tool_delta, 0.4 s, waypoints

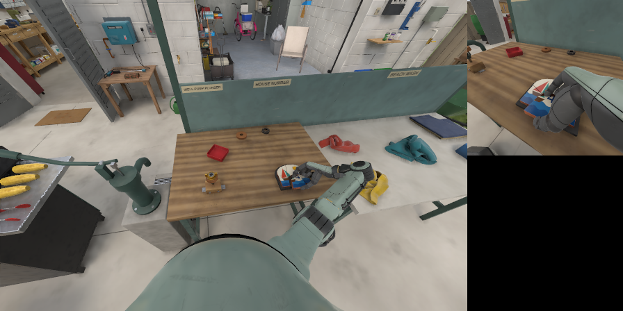R 339 690 443, -55 81 -19, -33 0 95, 37, tips 19 17 149, 19 93 150, 8 54 76, -13 52 68. Base. Camera 739, 0 74 67, 100 0 0

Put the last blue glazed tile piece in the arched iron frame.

R494500510500500500484t501517498i502484498m500499501r500500500 B500500500
